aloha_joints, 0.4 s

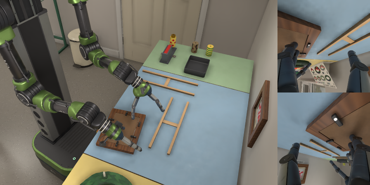R joints -4 1 102 7 -45 -145, 608 -110 809, 33 50 -80, -92 37 -15, 126, tips 0 -75 146, 12 74 147, -12 74 147. L joints -21 1 105 -33 -56 -101, 601 56 825, 49 -34 -80, 73 66 17, 126, tips 0 75 145, 12 -75 146, -12 -74 147. Torso joints 565. Base. Camera 994 -627 1722, -39 60 -69, 84 54 0
[-0.361, 0.018, 1.838, -0.578, -0.972, -1.766, 1.00, 0.000, 0.075, 0.145, 0.012, -0.075, 0.146, -0.012, -0.074, 0.147, -0.067, 0.025, 1.787, 0.120, -0.789, -2.535, 1.00, 0.000, -0.075, 0.146, 0.012, 0.074, 0.147, -0.012, 0.074, 0.147, 0.565, 0.000, 0.000, 0.000]

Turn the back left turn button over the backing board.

[-0.342, 0.177, 1.624, -0.586, -0.914, -1.746, 1.00, 0.000, 0.075, 0.146, 0.012, -0.074, 0.146, -0.012, -0.074, 0.146, -0.073, 0.011, 1.782, 0.108, -0.752, -2.539, 1.00, 0.000, -0.075, 0.146, 0.012, 0.071, 0.147, -0.012, 0.075, 0.147, 0.564, 0.000, 0.000, 0.000]
